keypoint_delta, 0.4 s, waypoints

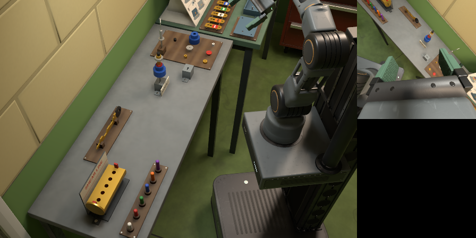R 199 752 1086, -78 57 -24, -51 -37 78, 94. Base. Camera 1128, -1 76 64, 100 1 0

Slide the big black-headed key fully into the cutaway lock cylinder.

R418522478495488523536533436 B500500500
